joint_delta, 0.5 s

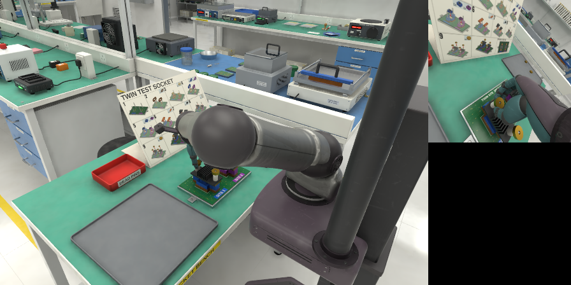R joints -78 62 -77 123 44 35 45, 443 18 100, 0 0 -100, 45 -89 0, 16, tips 11 31 123, 24 60 125, 5 65 126, -9 40 61, -21 39 55. Torso joints 675. Base. Camera -96 616 680, 52 -67 -53, -79 -62 1

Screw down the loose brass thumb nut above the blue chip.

R590642447325470890911484t510530487i497487495m500482491r500501497l500502496 B500500500
